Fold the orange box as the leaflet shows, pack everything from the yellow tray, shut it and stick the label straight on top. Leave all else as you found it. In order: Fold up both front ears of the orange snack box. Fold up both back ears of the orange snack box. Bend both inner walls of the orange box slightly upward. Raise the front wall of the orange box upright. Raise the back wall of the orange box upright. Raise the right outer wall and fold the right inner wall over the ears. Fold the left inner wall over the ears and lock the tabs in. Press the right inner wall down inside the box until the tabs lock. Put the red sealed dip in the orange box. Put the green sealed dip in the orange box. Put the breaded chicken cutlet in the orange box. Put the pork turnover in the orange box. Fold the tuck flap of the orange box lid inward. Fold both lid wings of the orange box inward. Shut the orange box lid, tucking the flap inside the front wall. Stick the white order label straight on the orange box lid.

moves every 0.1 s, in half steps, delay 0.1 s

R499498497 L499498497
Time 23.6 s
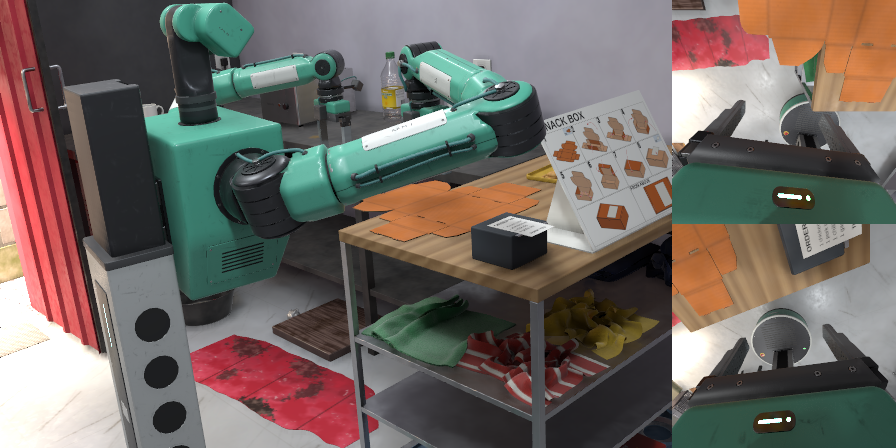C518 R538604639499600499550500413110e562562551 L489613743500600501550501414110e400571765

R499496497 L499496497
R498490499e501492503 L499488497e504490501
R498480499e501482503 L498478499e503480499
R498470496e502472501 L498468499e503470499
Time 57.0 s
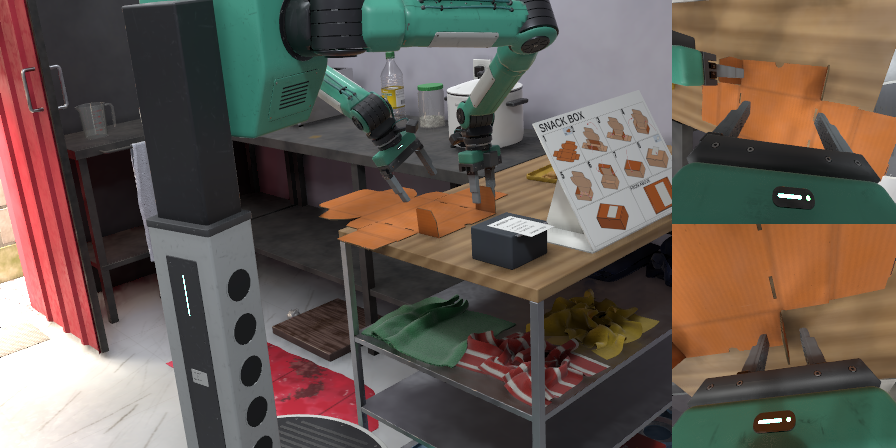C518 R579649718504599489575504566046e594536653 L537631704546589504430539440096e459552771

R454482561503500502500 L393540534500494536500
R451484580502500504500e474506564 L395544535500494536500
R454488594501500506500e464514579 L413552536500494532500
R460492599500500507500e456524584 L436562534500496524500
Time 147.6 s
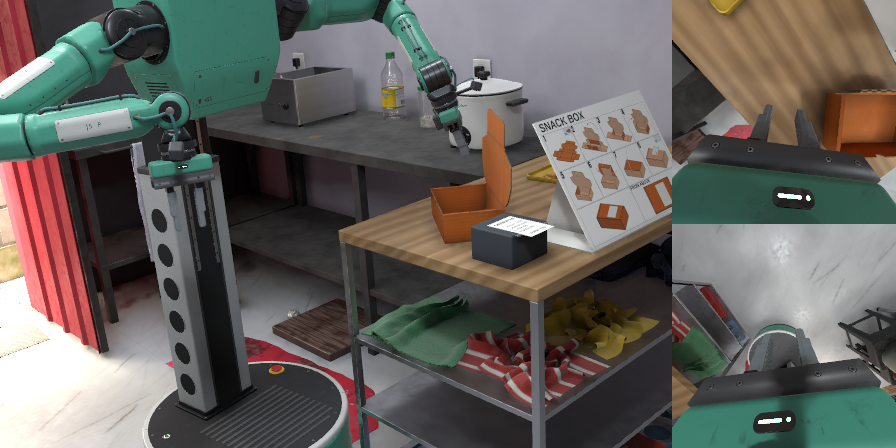C518 R422609595503599489407498463034e328558588 L576625753533594495486499401034e533528833

L498498503
B500500499
L495498504 B499500499
hold
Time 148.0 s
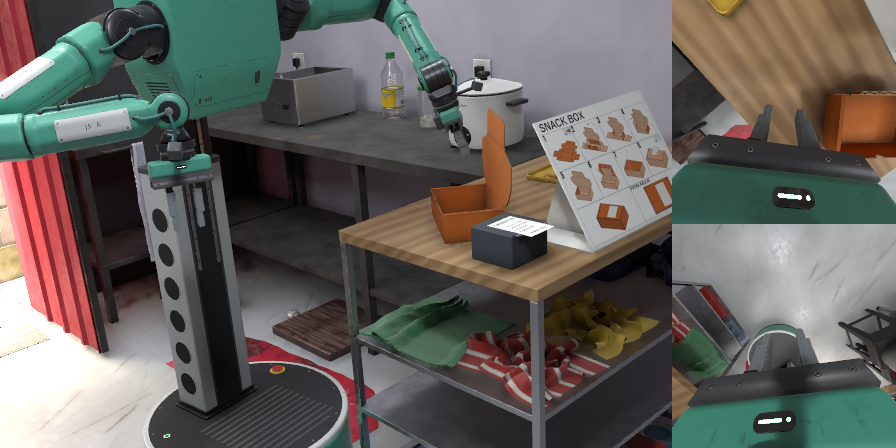C518 R421610595503599489407498463034e328558589 L576625753533594495486499401034e533528833

hold
hold
L500498500
hold
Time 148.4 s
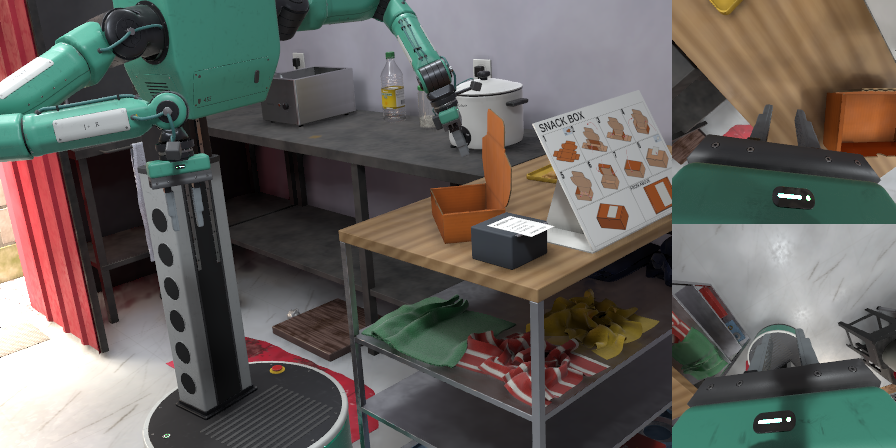C518 R421609595503599489407498464034e327558589 L575625753533594495486499401034e533528833

hold
L517492514500502500535
L540484527
L559478537500504500500
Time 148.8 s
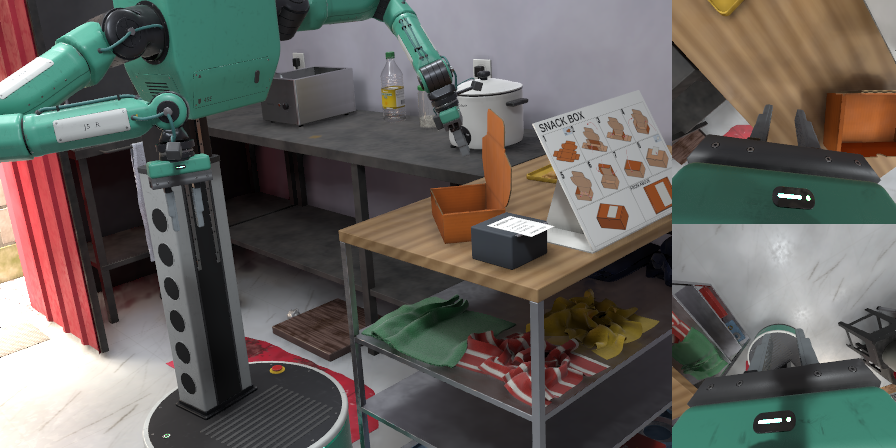C518 R421610595503599489407498464034e327558589 L577625754533594495486499401035e533527833

L573474546501506503500
L583468553501506503500
L584468554500506500500
L585468557500508500500
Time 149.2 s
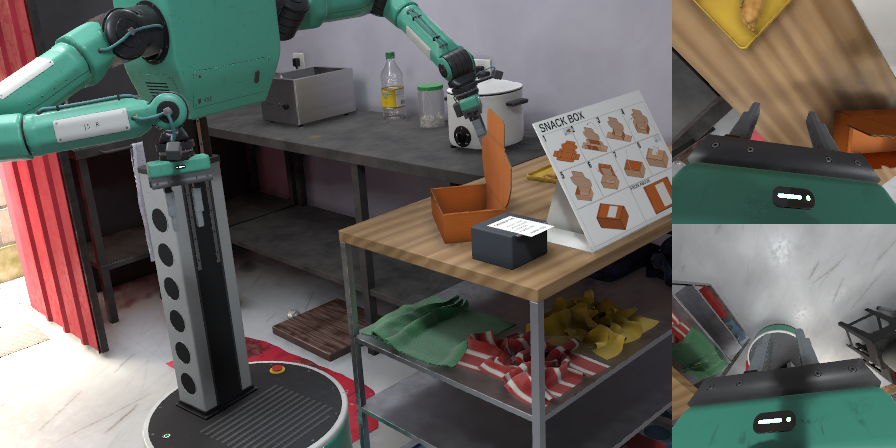C518 R421610595503599489407498464034e327558589 L592620764530595494482499402069e530524836

L585468557502508501500
L586468555502506501500
L587470553502506501500
L586468555502506501500
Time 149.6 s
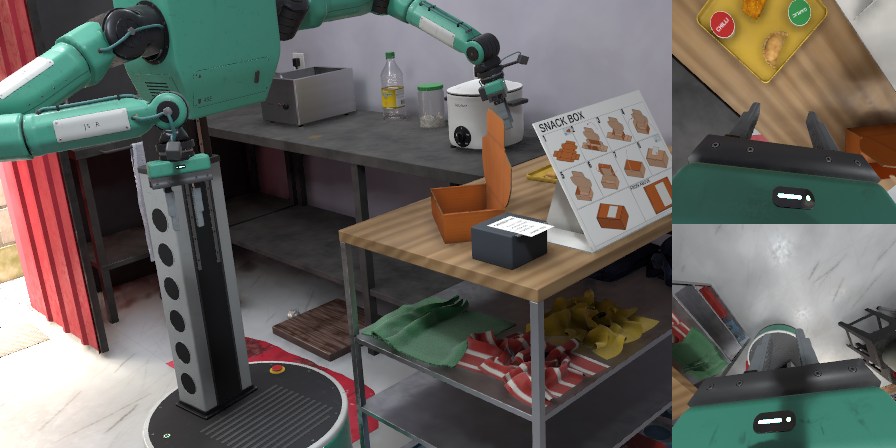C518 R421609595503599489407498464034e327558589 L611613776529595493477499403069e530523836

L583468556502508501500
L584468554502508501500
L586468555503506499500
L586468555503506499500
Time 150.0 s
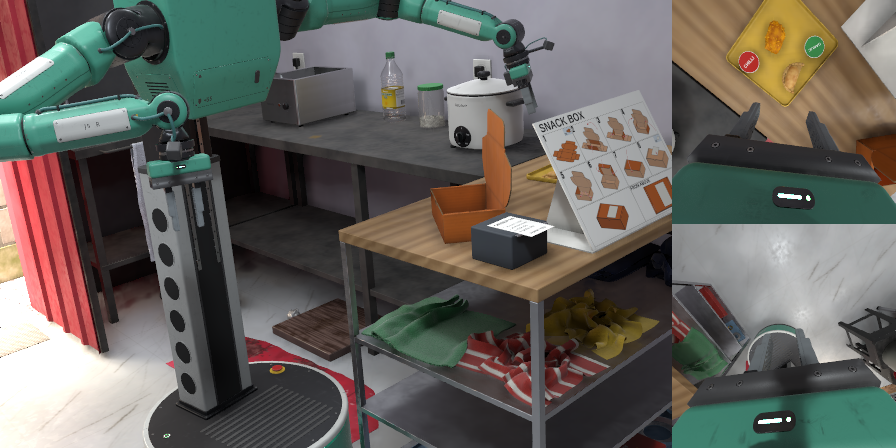C518 R421609595503599489407498464034e327558589 L632606790526596492471499404069e536529830

L583468553503506499500
L571472545503506499500e542528444
L556476538e538516446
L542480528501502498500
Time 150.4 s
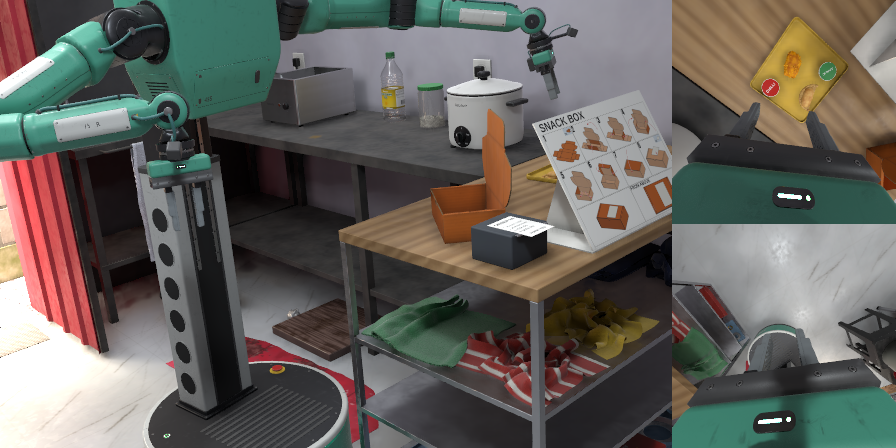C518 R421609595502599489407498464034e327558589 L647601800525596491467499406069e543535822

L525486519501502498500
L512492511
hold
L498496499502500501500
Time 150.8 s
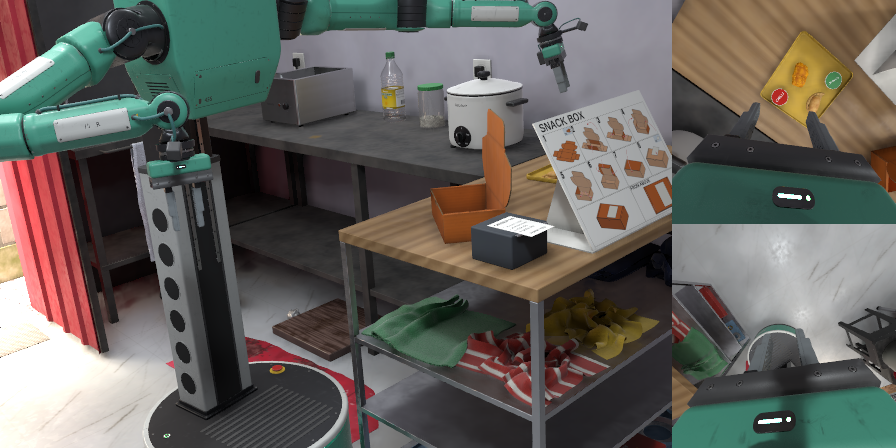C518 R421609595502599489407498464034e327558589 L654598805525596491466500406069e547536815

hold
hold
hold
hold
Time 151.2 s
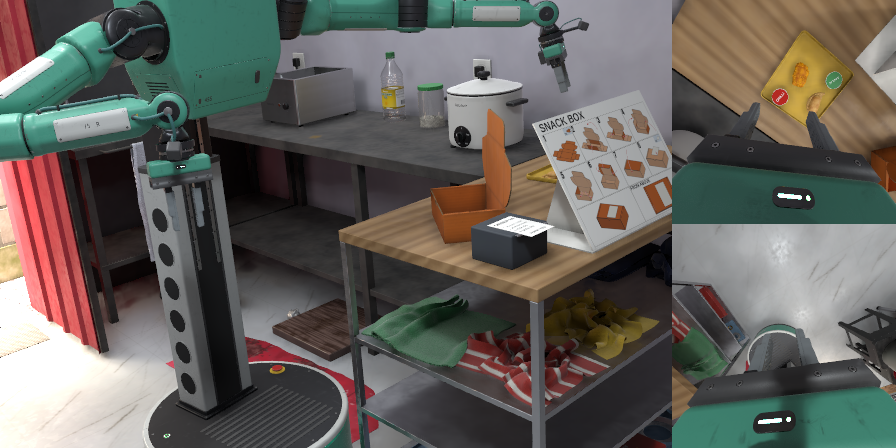C518 R421609595502599489407498464034e327558589 L654598804524597491466500406069e548536814

L494496501
L494494501
L496494499
hold
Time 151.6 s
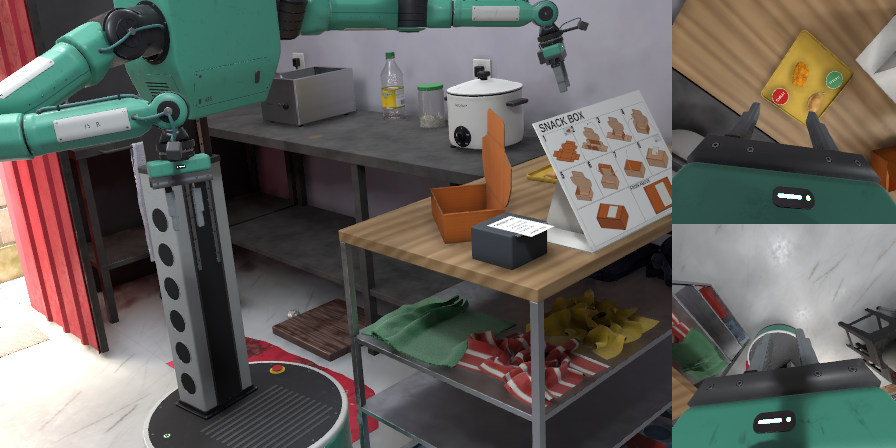C518 R421609595502599489407498464034e327558589 L654598804524597491466500406069e548536814

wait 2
R497502501 L497500501
R497512501e503514499 L497508501e501514498
R497524501e503528499 L496522499e500528500
R498536499e503540499 L496534499e500540500
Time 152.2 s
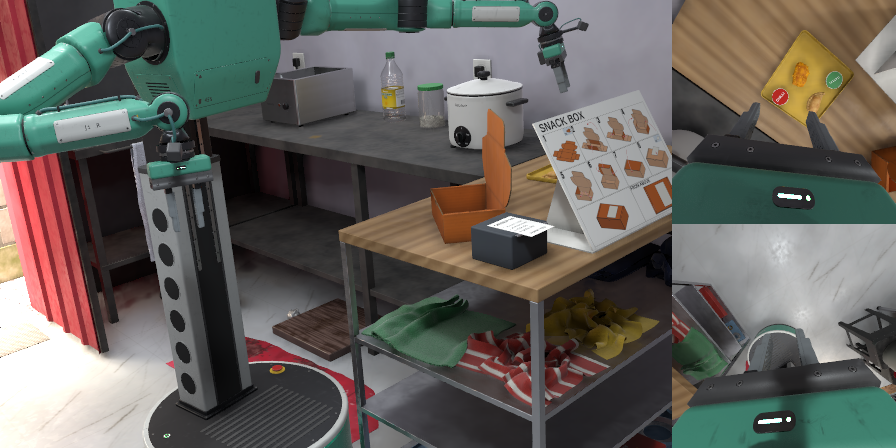C518 R421611595503599489407498464034e327559589 L654599804524597491466500406069e548537814

R498544499e502546501 L498542499e502544497
R497554501e501550503 L498552499e503548495
R497550501e501548503 L497546501e502546497
R497542501e502544501 L497538501e501542498
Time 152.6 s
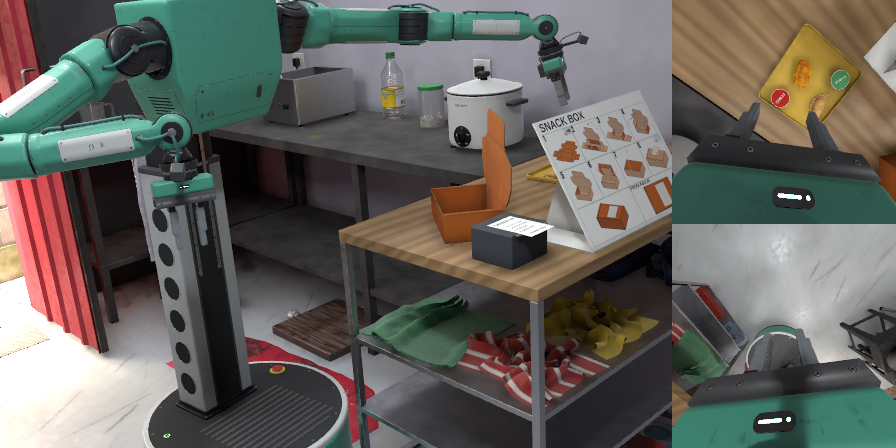C518 R421621595502599489407498464034e327568590 L654609804524597491466500406069e548546814

R496538499e502544501 L497536501e501542498
R496540499e503546499 L497538501e501544498
R497542501e503548499 L497540501e501546498
R498544499e503548499 L497542501e501546498
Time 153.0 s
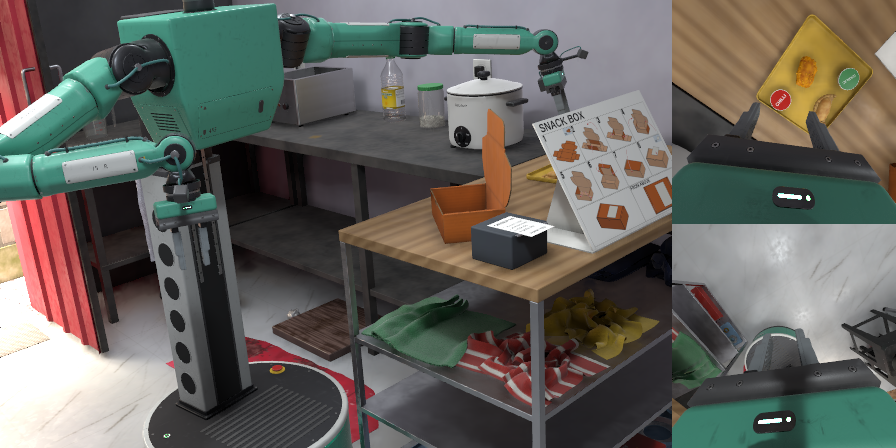C518 R421630595502599489407498464034e327577590 L654619804524597491466500406069e548556814

R498544499e503548499 L496542499e501546498
R497544501e503548499 L497542498e501546498
R497544501e502548501 L497540501e501546498
R497542501e502546501 L497538501e501546498
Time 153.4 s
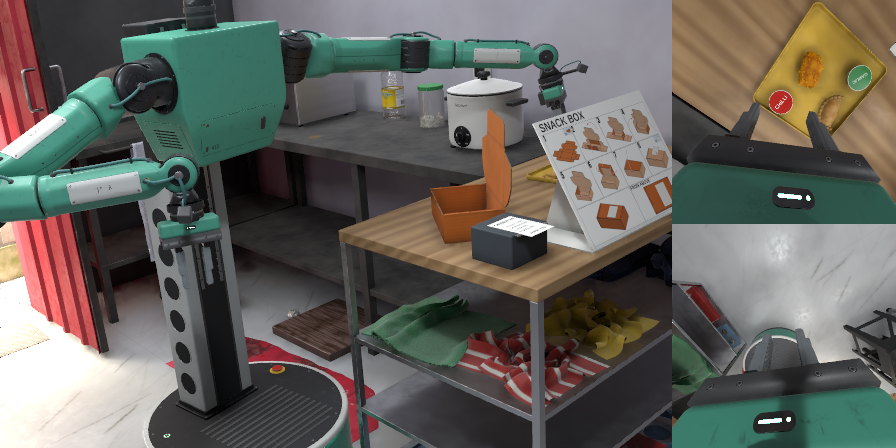C518 R421640595502599489407498464034e327587590 L654629804524597491466500406069e548566814

R497536501e503542499 L497534501e501542498
R497526501e502538497 L498524499e500536500
R498514499 L498510499e499522497
hold
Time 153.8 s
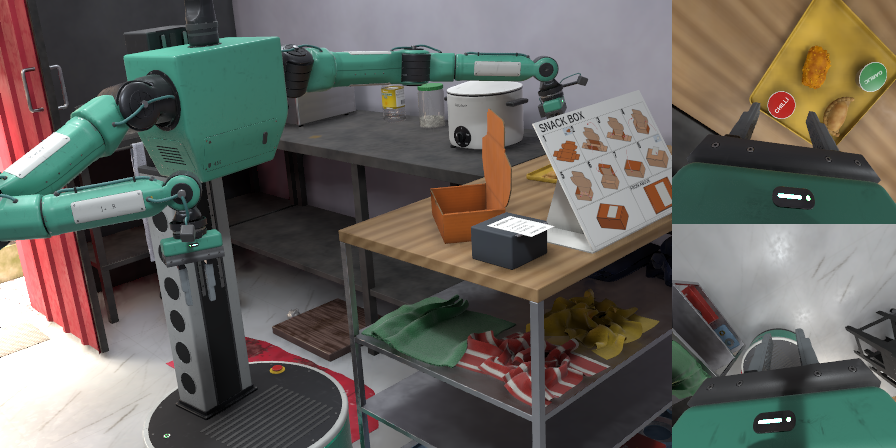C518 R421648595503599489407498464034e327596589 L654637804524597491466500406069e548574814

hold
hold
R497500501 L497498501
L497498501
L500514500
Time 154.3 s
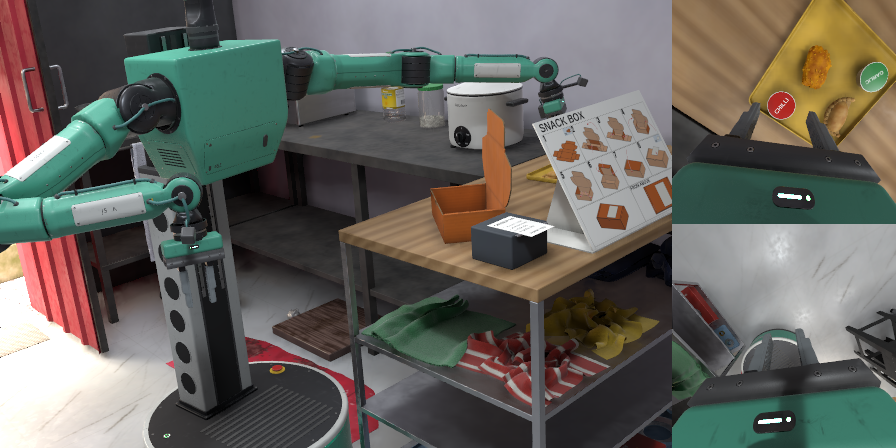C518 R421648595502599489407498464034e327597589 L654637804524597491466500406069e548575814

L502538501499500497500
L504552501
L502550501
L498544499
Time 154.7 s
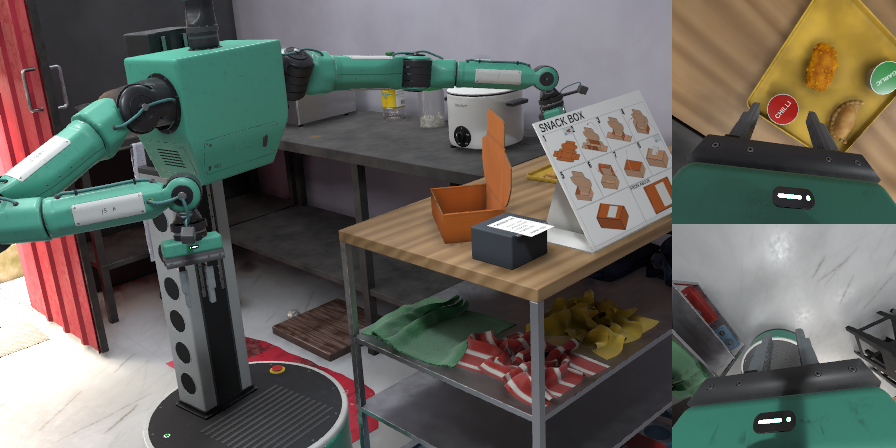C518 R421648595503599489407498464034e327597589 L654644805525596491466500406069e548578812

L497540501
L497526501
L497508501
hold
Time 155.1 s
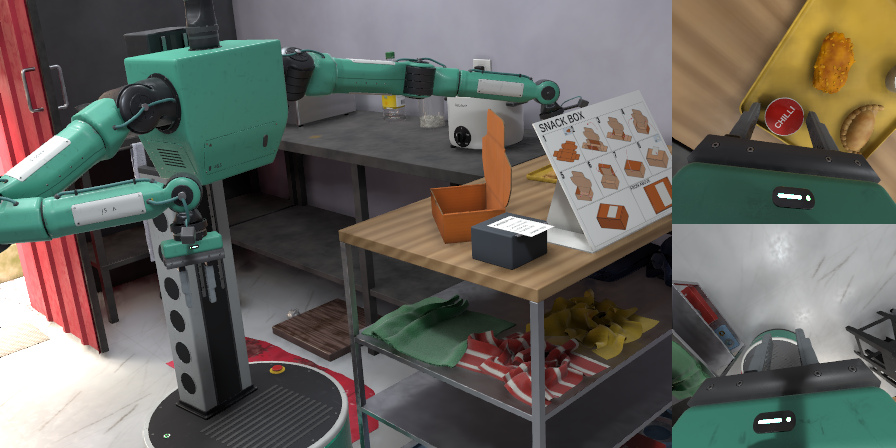C518 R421648595502599489407498464034e327597589 L655653805525596491466500406069e549582809

hold
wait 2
L498498499
hold
hold
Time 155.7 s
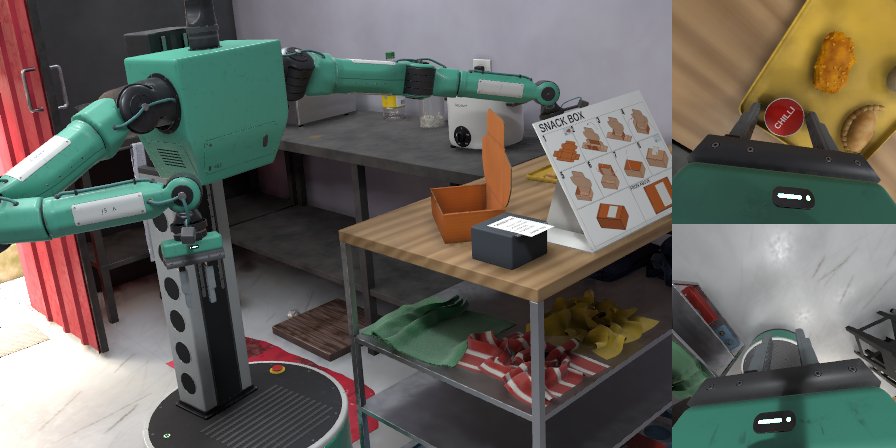C518 R421648595502599489407498464034e327597589 L655653805525596491466500406069e549582809

L498496499500500500497
hold
L497496498500500500497
hold
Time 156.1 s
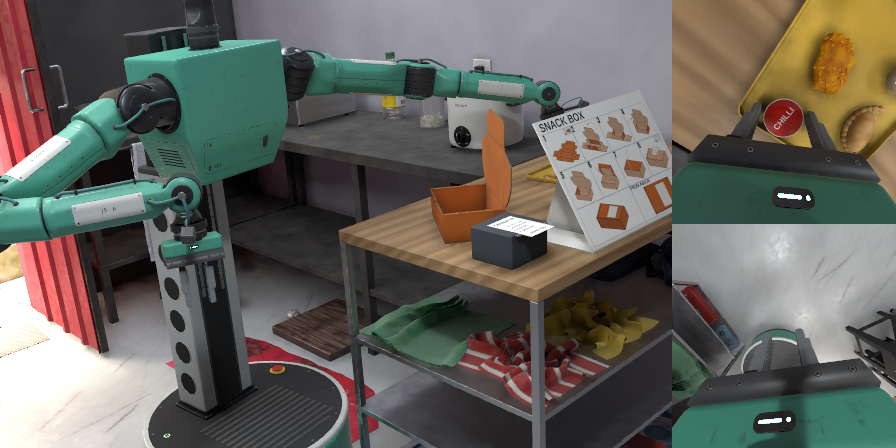C518 R421648595502599489407498464034e327597589 L655653804525596491466500406066e550582808

L496498502500500500497
L497498501
L498496499500500500497
hold
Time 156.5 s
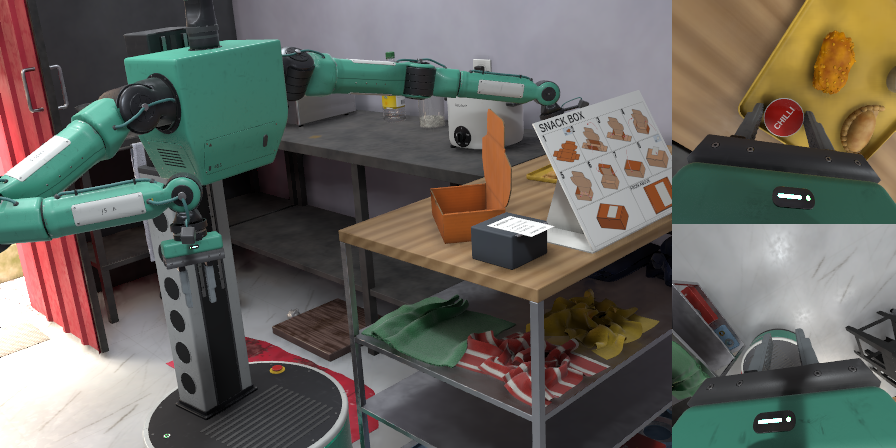C518 R421648595502599489407498464034e327597589 L655653804525596491466500406060e550582808

L497496501500500500497
hold
L497498501500500500497
hold
hold
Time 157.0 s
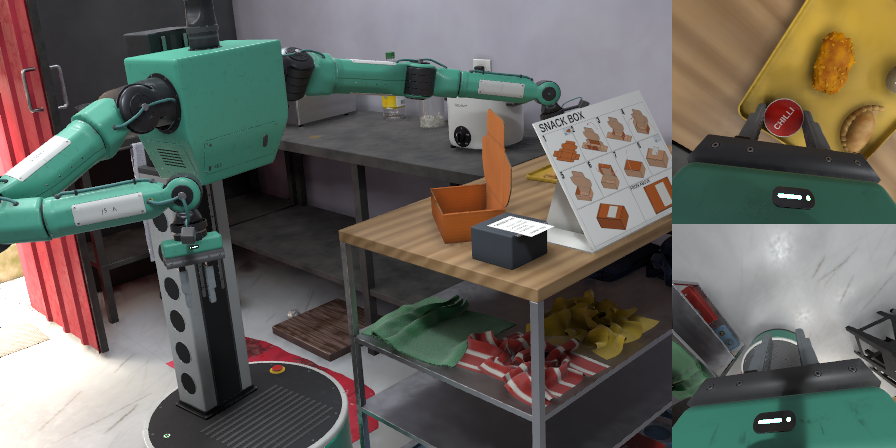C518 R421648595503599489407498464034e327597589 L655653804524597491466500406053e550582808

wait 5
L496472499
L493446496
L473432482
L449434465
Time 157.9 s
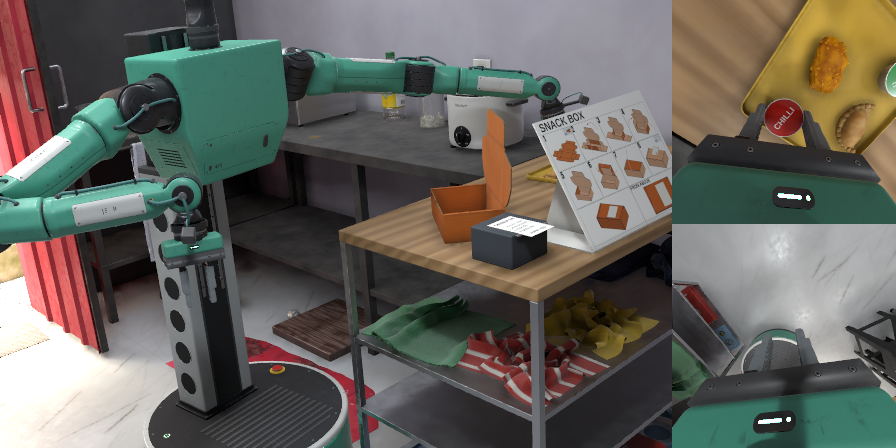C518 R421648595502599489407498464034e327597589 L655648804524597491466500406053e549580811

L426454453
L412478441
L408494436
L408496433
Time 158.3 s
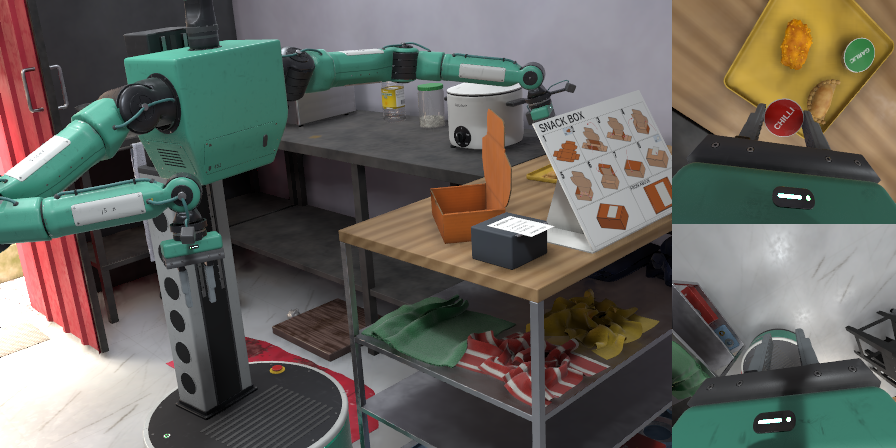C518 R421648595502599489407498464034e327597589 L641639794525596492466501406053e539571826

L406496435
L408494436
L407496438
L406496435
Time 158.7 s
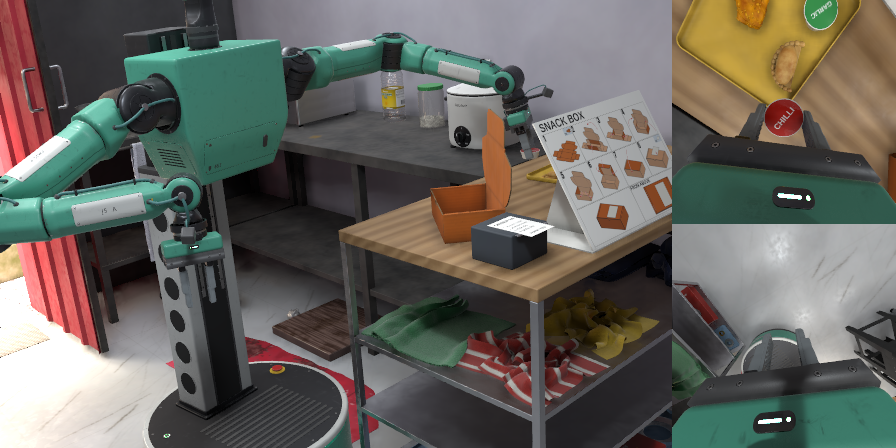C518 R421648595502599489407498464034e327597589 L622638780526596492466501406053e532563834

L406494435
L410494437499500502500
L410492437
L410490437499496502500
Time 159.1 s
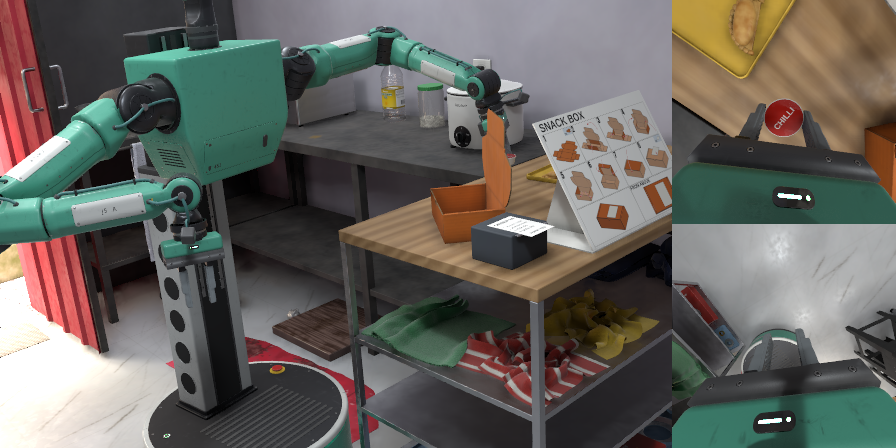C518 R421648595502599489407498464034e327597589 L603637766525596492466501406053e529559837

L410488437499488502500
L413486437499480502500
L419484431499478502500
L427484422499478502500
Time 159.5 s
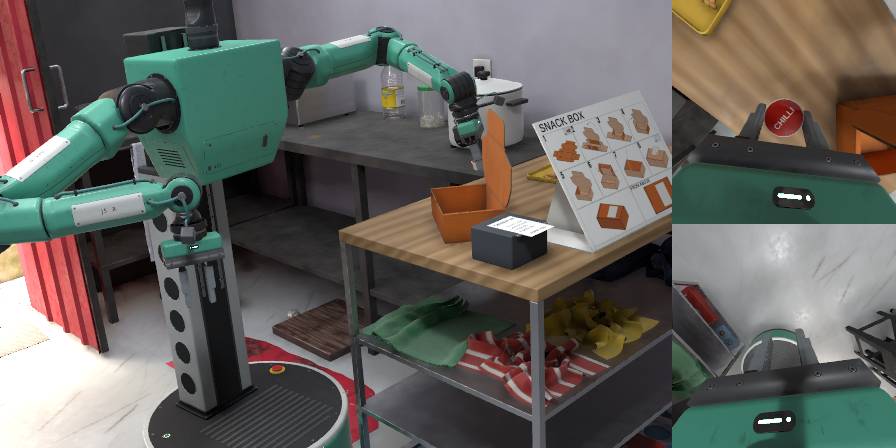C518 R421648595502599489407498464034e327597589 L584635751526596493474500403053e530560836

L440486414500480500500e555554443
L450488406502484501500e562558426
L459488400500488500500e562560414
L461492399499490502500
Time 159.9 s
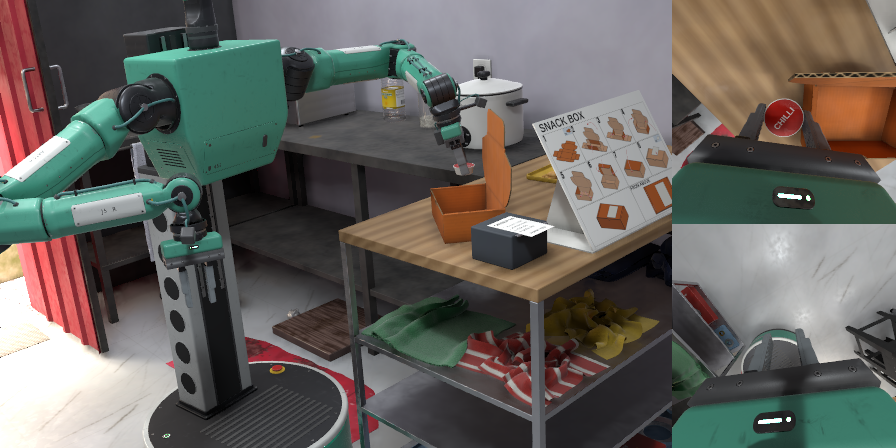C518 R421648595502599489407498464034e328597589 L571632733527596497489500401053e540571825

L466492400499492502500
L466492400500492500500
L466492400500490500500
L467494406500490500500
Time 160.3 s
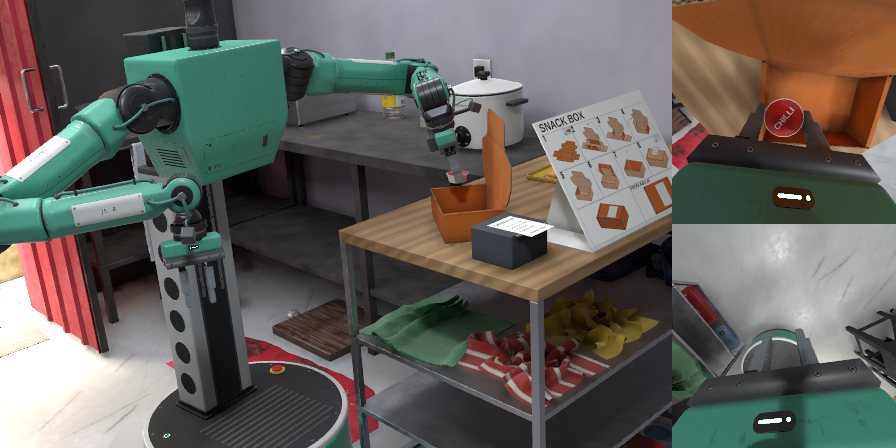C518 R421649595503599489407498464034e327597589 L563630707526596499497500400053e554586797

L474506424500492500500
L481516449
L491512477498498499500
L496504495
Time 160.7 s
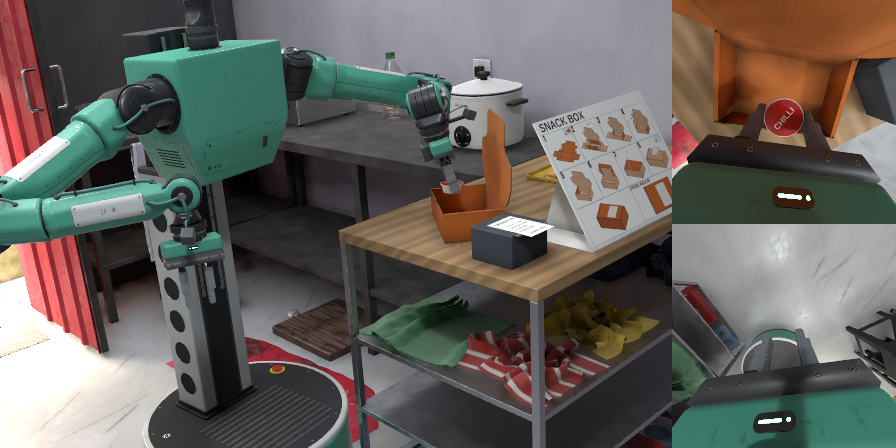C518 R421649595503599489407498464034e327597589 L559632693526597501502500400053e557591784

hold
hold
hold
hold
L499498504
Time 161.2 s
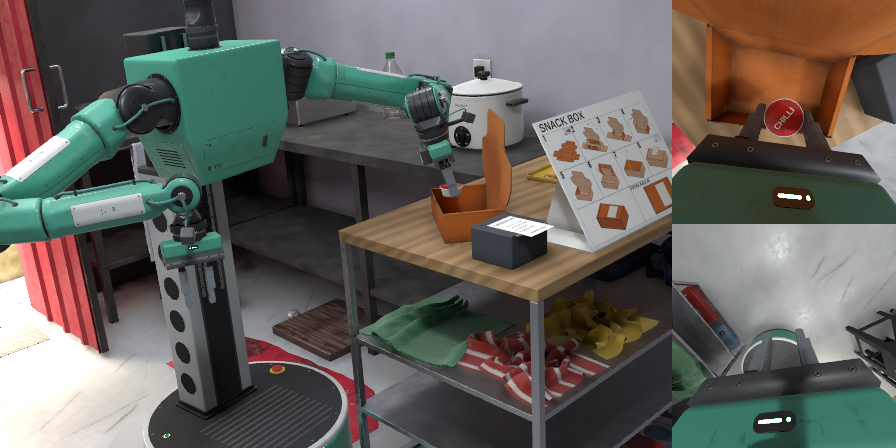C518 R421649595503599489407498464034e327597589 L558632692527596500502500400053e557592783

L501498506
hold
hold
hold
L499520497e501502496
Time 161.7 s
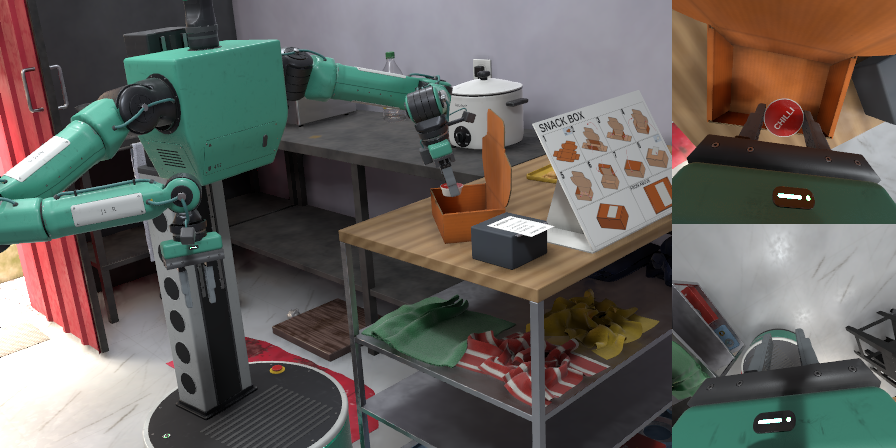C518 R421649595503599489407498464034e327597589 L559632693527596500502500400053e557592784

L500542493
L501552496
L500552500
L499552502500500500500
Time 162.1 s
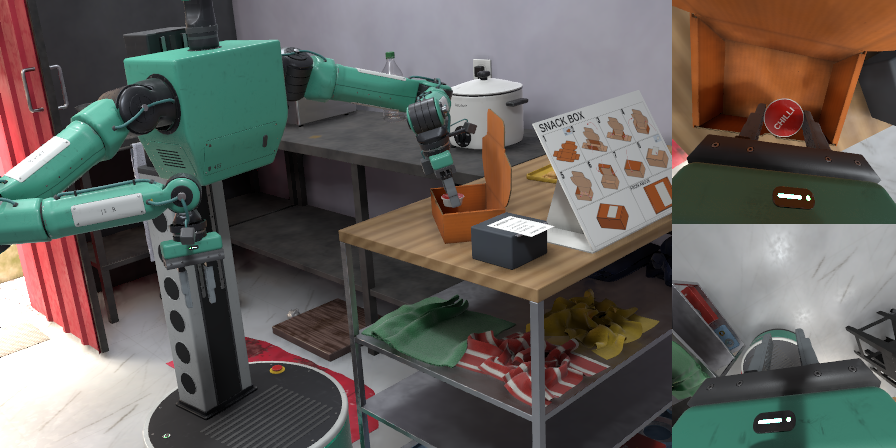C518 R421649595503599489407498464034e327597589 L559640691526596500502500400053e556594783

L499548502
L499540502
L499528502
hold
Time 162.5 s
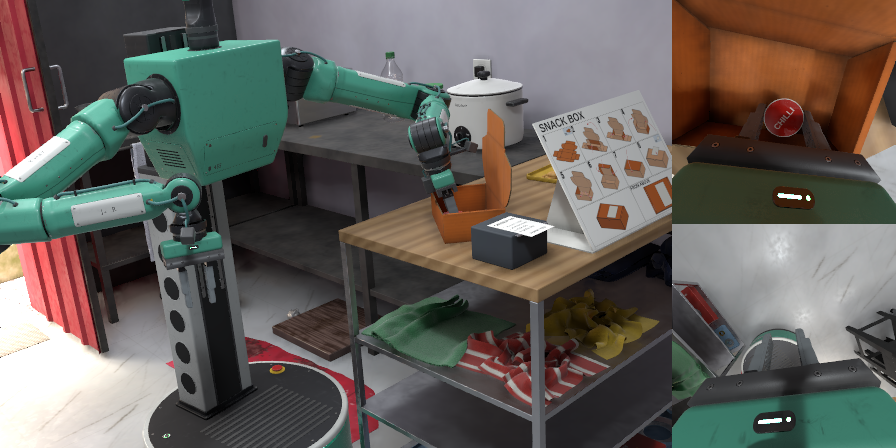C518 R421649595503599489407498464034e327597589 L559651691526596501502500400053e555598783

L499502502
hold
hold
L499498502500500500510
hold
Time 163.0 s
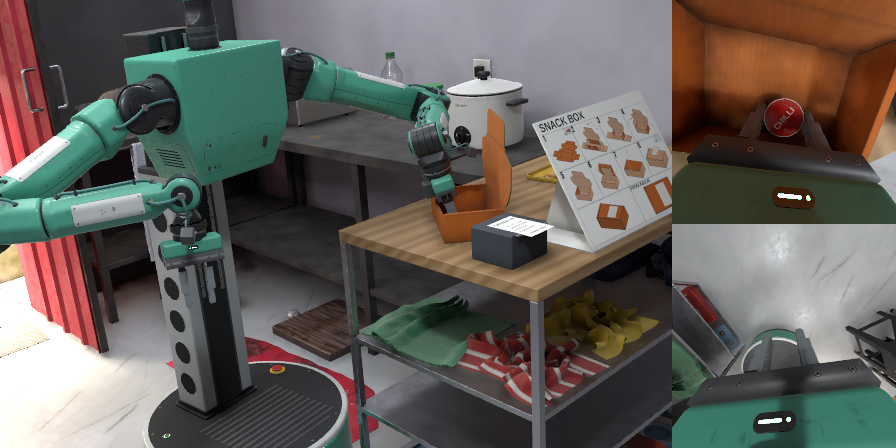C518 R421649595503599489407498464034e327597589 L559653691526596500502500400053e555599783

hold
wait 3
L499494502
L499474502
L501448503
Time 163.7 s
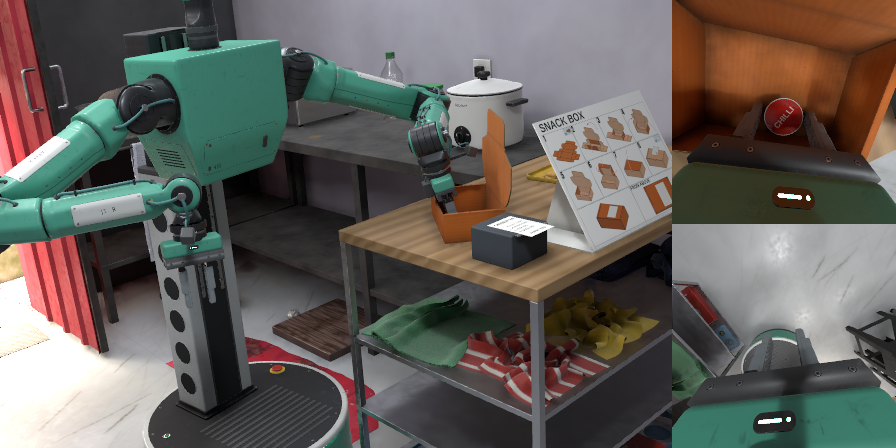C518 R421649595503599489407498464034e327597589 L559652691526596501502500400063e555599783

L499424502e512468496
L500412507
L507424533
L513448564
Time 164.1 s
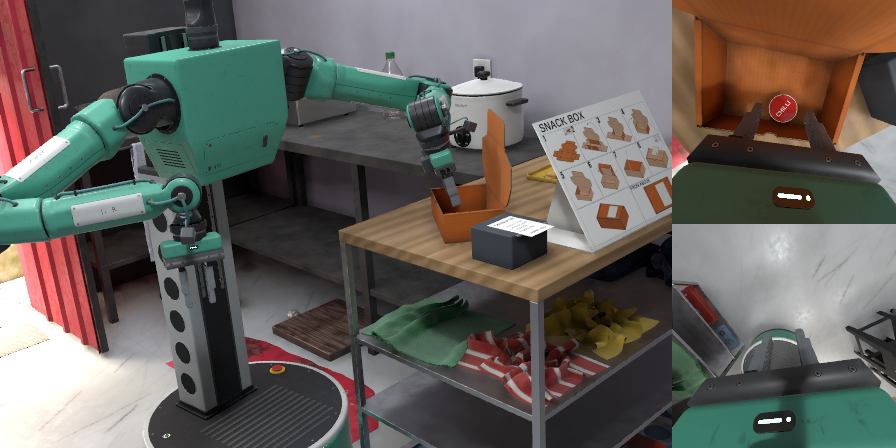C518 R421649595503599489407498464034e327597589 L559636693526596500502500400063e557593783

L518474589
L520490600
L520498603
L521498601
